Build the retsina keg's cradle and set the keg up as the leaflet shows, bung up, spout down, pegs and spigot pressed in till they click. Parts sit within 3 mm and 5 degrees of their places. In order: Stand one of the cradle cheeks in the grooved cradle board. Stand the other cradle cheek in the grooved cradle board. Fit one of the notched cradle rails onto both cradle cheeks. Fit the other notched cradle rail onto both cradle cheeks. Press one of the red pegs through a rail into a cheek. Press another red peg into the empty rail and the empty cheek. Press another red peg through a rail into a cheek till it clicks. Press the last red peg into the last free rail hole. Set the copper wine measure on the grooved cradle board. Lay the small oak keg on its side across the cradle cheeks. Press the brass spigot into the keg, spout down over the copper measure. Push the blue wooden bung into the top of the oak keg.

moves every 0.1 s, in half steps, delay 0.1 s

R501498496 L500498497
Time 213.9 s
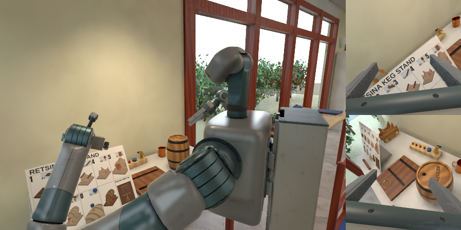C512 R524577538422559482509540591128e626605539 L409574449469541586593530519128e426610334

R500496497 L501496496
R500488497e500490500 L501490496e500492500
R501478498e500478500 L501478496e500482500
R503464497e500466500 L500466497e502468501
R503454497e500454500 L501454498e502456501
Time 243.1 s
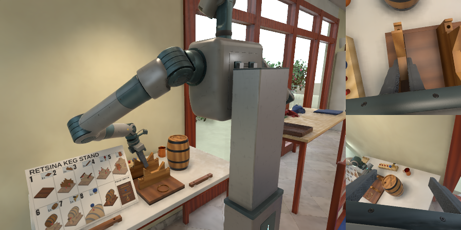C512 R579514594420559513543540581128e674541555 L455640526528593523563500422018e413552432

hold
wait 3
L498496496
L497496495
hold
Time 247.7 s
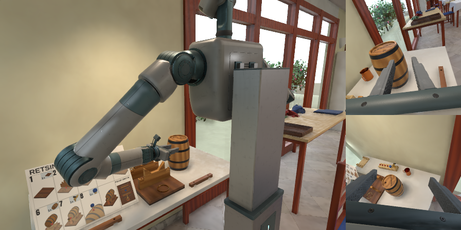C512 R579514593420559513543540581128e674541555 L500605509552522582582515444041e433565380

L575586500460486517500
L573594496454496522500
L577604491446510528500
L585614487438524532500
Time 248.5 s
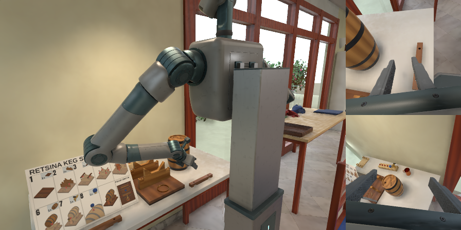C512 R579514593420559513543540581128e674541555 L528636509540569560579509439041e427571430

L527544486463534516500
L513522490
hold
L503500497
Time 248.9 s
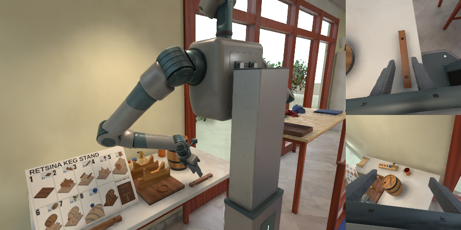C512 R579514594420559513543540581128e674541555 L534645507541585535564501423041e429564457

hold
hold
hold
hold
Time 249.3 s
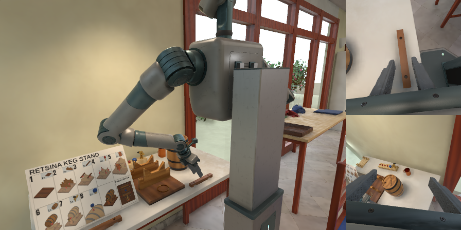C512 R579514593420559513543540581128e674541555 L534645506541585533563500422041e429563459

L511520506
L518540512502500501500e528528507
L526558519e541536510
L529560521e544536513
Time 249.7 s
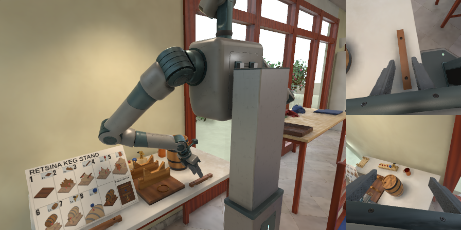C512 R579514593420559513543540581128e674541555 L535648507541585533563500422041e431565460

L524548517e535528511
L517534511500500500460
hold
L504506501
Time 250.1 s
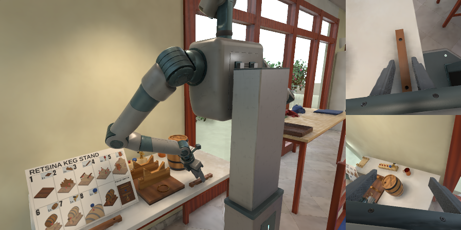C512 R579514594420559513543540581128e674541555 L539656511540585533563500422039e437570461

hold
hold
hold
L497498497500498500500
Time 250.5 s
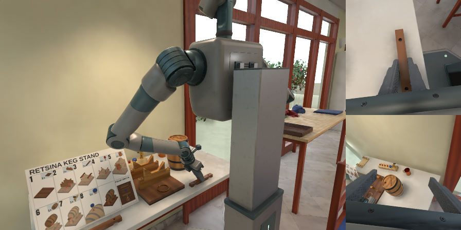C512 R579514593420559513543540581128e674541555 L539657511541585533563500422021e437570462

L486480489500484500500
L472456477498468499500
L455440463497448497500
L436436455497432497500
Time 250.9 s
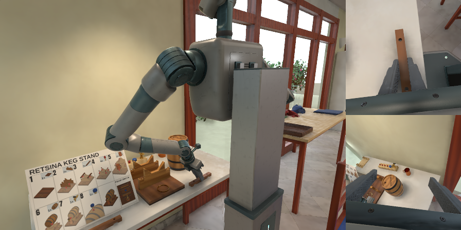C512 R579514594420559512543540581128e674541555 L537653509538586536570499428021e436571458

L426438460497422497500
L420436471497416497500
L420434491497414500500
L417434510497414500500
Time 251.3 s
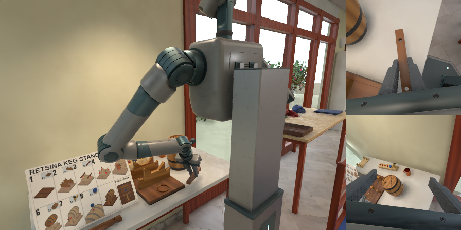C512 R579514593420559513543540581128e674541555 L526644504523586546592496461021e434576440

L411434530497414503500e537534471
L402434544499414504500
L391440558499416504500
L379448566501420506500
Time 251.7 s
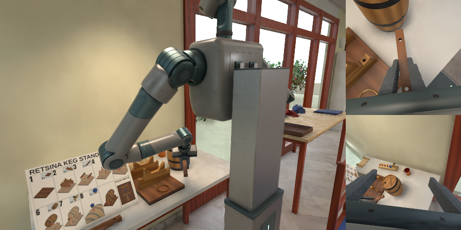C512 R579514594420559513543540581128e674541555 L513634509500587549600497506021e439580433

L369462571502426507500
L363476569502434507500
L361496562502440507500
L370514551503446505500
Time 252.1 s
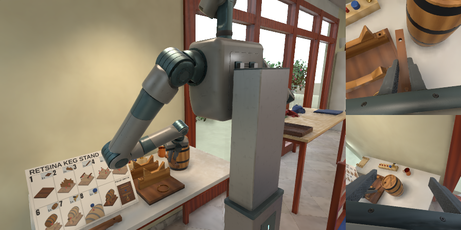C512 R579514594420559513543540581128e674541555 L493628520479587545590499543021e441582437

L405534534505460504500
L443544516503474503500
L476536504
L493522499502494501500
